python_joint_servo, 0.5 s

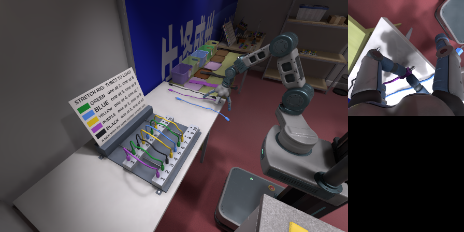R joints 72 -57 29 113 -3 27 -103, 513 -248 822, 19 0 -98, 1 100 0, 8, tips 0 -13 128, 99 0 155, 0 14 128, -102 0 154. Torso joints 559. Base. Camera 326 731 1515, 37 -66 -66, -87 -49 1
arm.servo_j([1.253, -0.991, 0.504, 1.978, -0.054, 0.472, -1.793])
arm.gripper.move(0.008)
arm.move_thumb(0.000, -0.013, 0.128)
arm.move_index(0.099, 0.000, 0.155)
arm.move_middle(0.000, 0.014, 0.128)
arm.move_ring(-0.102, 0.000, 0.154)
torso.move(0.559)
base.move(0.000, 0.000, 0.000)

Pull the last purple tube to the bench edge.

arm.servo_j([1.468, -1.127, 0.398, 2.259, -0.087, 0.249, -1.883])
arm.gripper.move(0.000)
arm.move_thumb(0.000, -0.009, 0.124)
arm.move_index(0.098, 0.000, 0.155)
arm.move_middle(0.000, 0.007, 0.122)
arm.move_ring(-0.097, 0.000, 0.156)
